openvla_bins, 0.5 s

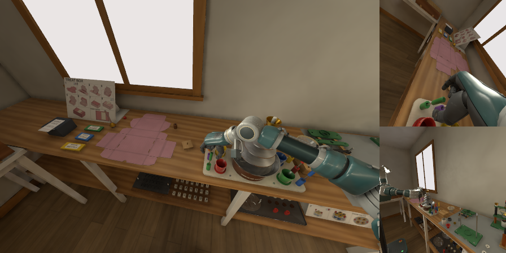R 93 124 571, -3 73 69, -90 -32 31, 34, tips 15 13 124, 15 80 126, 6 43 74, -10 40 66, -21 39 60. Base. Camera 607, 0 -75 -66

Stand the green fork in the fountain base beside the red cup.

118 109 83 128 128 128 90 128 128 128 128 128 128 128 128 129 128 128 128 128 128 128 128 128 128
